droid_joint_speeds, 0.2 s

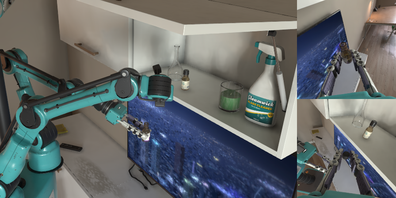R joints -1 30 67 58 92 88, 598 49 1617, -5 85 -52, 100 6 0, 22. L joints -19 -20 102 -18 31 -160, 536 47 1459, 86 -13 -49, -15 -99 0, 30. Torso joints 372. Camera 706 -1082 2141, -13 90 -42, 99 15 3

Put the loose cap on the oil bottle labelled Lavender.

[-0.01, -0.02, 0.30, -0.08, 0.51, -0.38, 0.99, 0.00, 0.00, 0.00, 0.00, 0.00, 0.00, 1.00, 0.000]
